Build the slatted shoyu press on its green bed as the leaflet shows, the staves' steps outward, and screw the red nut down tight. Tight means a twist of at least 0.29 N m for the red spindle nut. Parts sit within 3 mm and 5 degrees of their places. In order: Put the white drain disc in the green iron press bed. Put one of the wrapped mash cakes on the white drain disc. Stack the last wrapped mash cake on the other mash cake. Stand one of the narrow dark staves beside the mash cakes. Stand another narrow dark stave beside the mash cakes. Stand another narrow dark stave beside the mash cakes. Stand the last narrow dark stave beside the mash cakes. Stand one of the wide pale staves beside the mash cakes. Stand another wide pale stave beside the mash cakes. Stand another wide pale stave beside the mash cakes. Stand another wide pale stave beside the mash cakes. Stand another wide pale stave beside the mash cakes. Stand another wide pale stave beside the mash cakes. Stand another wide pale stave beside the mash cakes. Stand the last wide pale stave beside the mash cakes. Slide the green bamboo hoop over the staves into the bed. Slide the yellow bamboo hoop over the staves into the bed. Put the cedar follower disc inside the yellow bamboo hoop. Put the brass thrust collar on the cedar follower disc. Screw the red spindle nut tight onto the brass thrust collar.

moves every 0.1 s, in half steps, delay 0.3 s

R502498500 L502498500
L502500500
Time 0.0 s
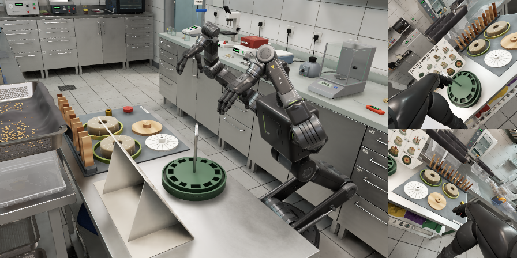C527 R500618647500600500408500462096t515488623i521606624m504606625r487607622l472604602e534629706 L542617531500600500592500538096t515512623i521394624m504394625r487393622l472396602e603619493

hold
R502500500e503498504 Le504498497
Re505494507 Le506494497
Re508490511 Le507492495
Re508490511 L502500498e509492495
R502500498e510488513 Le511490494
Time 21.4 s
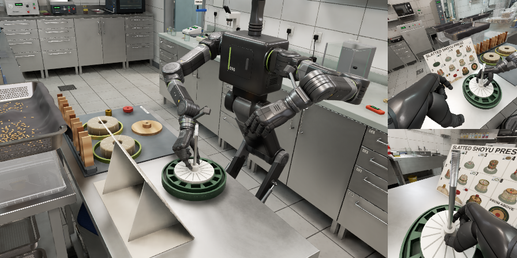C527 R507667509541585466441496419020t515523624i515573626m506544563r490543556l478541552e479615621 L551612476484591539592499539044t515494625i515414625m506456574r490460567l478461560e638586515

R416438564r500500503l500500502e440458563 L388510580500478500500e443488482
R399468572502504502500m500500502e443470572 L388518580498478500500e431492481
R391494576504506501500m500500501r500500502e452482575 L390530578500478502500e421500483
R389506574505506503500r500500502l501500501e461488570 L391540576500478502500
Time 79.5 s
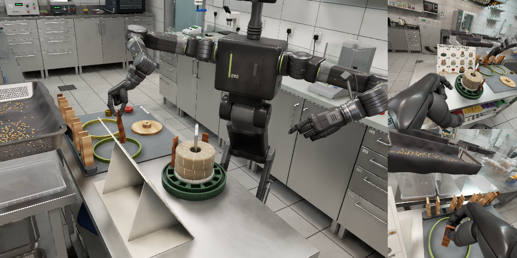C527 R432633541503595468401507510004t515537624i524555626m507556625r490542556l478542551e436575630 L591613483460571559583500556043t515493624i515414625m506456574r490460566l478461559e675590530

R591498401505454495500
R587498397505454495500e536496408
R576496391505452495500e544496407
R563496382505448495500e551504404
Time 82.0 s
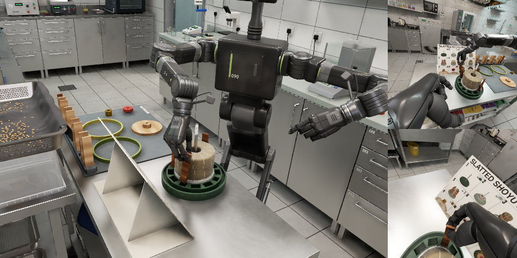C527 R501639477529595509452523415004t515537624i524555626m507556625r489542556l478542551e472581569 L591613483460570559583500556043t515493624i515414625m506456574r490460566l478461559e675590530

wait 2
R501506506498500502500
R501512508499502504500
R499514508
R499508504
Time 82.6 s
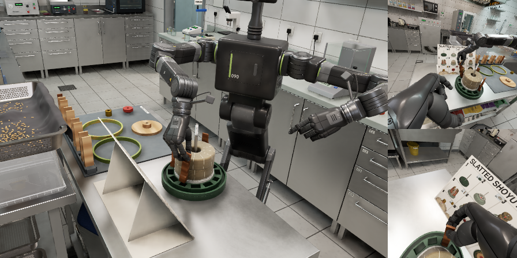C527 R500639477529595509452523415004t515537624i524555626m507556625r489542556l478542551e471581569 L591613483460570559583500556043t515493624i515414625m506456574r490460566l478461559e675590530

R500504498
R503500494t504521491r500501499
R504498497496500499500
R499496506490500497500
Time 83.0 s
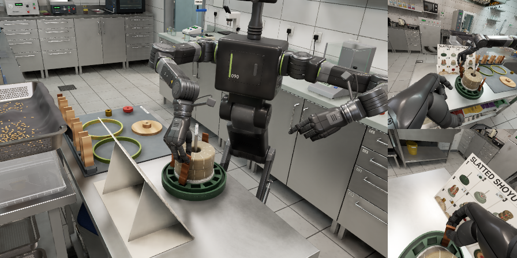C527 R500641478527596509451522416004t515537624i524555626m507556625r489542556l478542551e471581569 L591613483460570559583500556043t515493624i515414625m506456574r490460566l478461559e675590530

R493496521481500497500
R491496534475500495500e445490544
R490498544471500494500
R492498544469500492500
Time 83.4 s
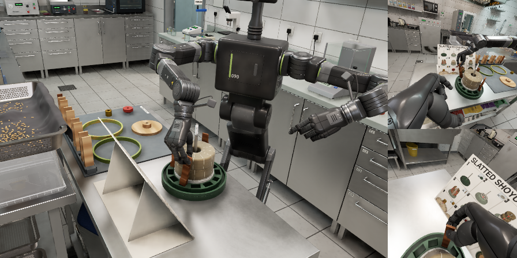C527 R501642477528596506451520415004t515537624i524555626m507556625r490543556l478542551e470582570 L591613483460570559583500556043t515493624i515414625m506456574r490460566l478461559e675590530

R493502539473500494500
R495506535477500495500
R496510527483500496500
R497512521490498497500
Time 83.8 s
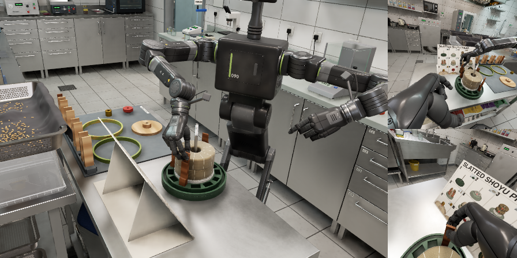C527 R499641483532594488451505413004t515537624i524555626m507555625r490543556l478542551e458581580 L591613483460570559583500556043t515493624i515414625m506456574r490460566l478461559e675590530

R498512512
R499512510
R497510506
R497508505
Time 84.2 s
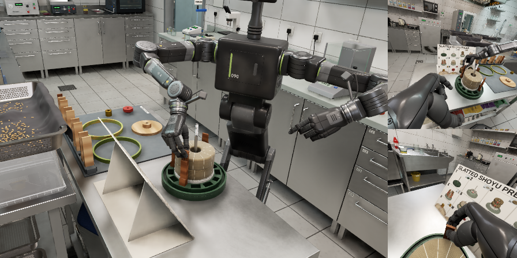C527 R498643488534591476451495413004t515537624i524555626m507555625r490543556l478542551e452585587 L591613483460570559583500556043t515493624i515414625m506456574r490460566l478461559e675590530

hold
R499502504
hold
hold
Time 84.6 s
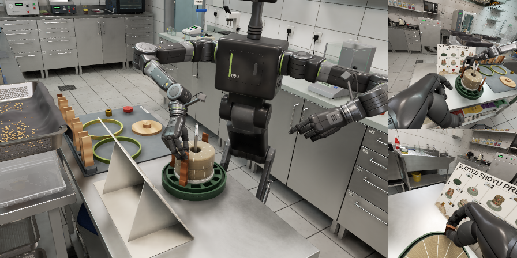C527 R498646489534591476452495412004t515537624i524555626m507556625r490543556l478542551e451586588 L591613483460570559583500556043t515493624i515414625m506456574r490460566l478461559e675590530

Rt502516494i499492497m499492496
R500500502t501505499i500497499m500497499
R500498502t500499500i500501500m500501500
R500494502t500499500i499501500
R499482504t500499500i499502500m500502500
R493466505500502498500t500499500i500502500m500502500e497478505
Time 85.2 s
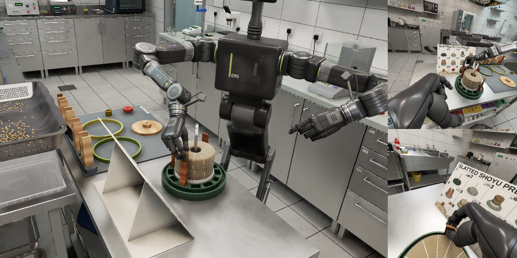C527 R498646489535591476452495412005t515536624i524556626m507556626r490543556l478542551e451586588 L591613483460570559583500556043t515493624i515414625m506456574r490460566l478461559e675590530

R462450517498512500500t500495500i500507500m500507500r500499501l500499501e485468524
R430440532498522500500t500493500i500508500m500508500r500499502l500500503e474468544
R401442546500530500500t500495500r500498506l500499504e466470561
R386450554500534498500t500498500m499502500r500499504e465476569
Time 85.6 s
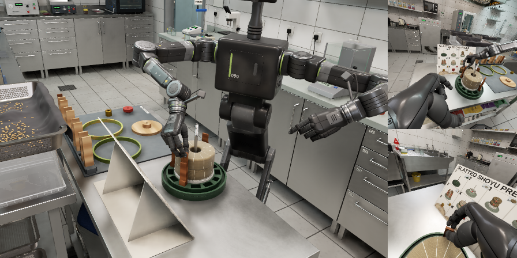C527 R497641489535591476451495413010t515534624i524558626m507559626r490543556l478542551e451584588 L591613483460570559583500556043t515493624i515414625m506456574r490460566l478461559e675590530

R381458561500536500500r500499507l501498505e468478573
R384466564502538500500l501498503
R387472572502540500500r500499503l501499503
R390478578500540500500r500500501
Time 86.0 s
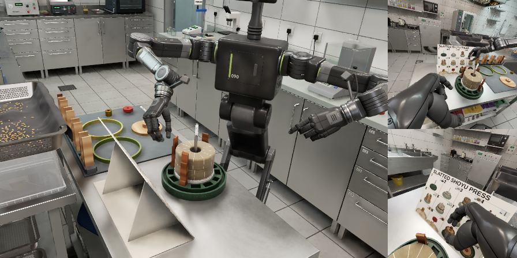C527 R477631497529590468433495426023t515528624i524566626m506566626r490541561l478541555e444578600 L591613483460570559583500556043t515493624i515414625m506456574r490460566l478461559e675590530

R393488585500540500500r500500501e481500579
R395494591500540500500e485500581
R402500596500540500500e489504580
R405506600500540500500
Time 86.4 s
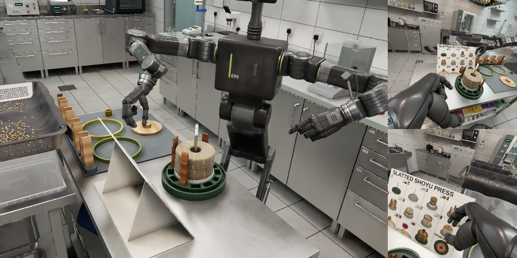C527 R453626511519590462416495447023t515528624i524566626m506565626r490540565l479539559e438577615 L591613483460570559583500556043t515493624i515414625m506456574r490460566l478461559e675590530

R407510602502540500500
R409512601502540500500
R409512601500542500500
R411512601500540502500
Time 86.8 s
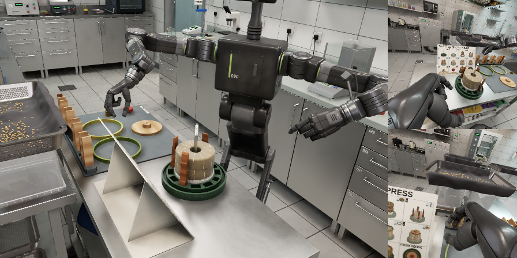C527 R432627530508590458404495472023t515528624i524566626m506565626r490540566l479539559e435578632 L591613483460570559583500556043t515493624i515414625m506456574r490460566l478461559e675590530

R409512601502540500500
R409510599502540500500
R411510599500542500500
R409512599500542502500
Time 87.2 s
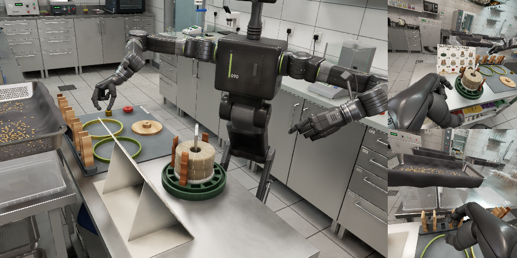C527 R413629550496590457400495500023t515528624i524566626m506565626r490540566l479539559e435583648 L591613483460570559583500556043t515493624i515414625m506456574r490460566l478461559e675590530

R409512599500540500500
R409512599500540500500
R411512599500542500500
R410510597502542502500
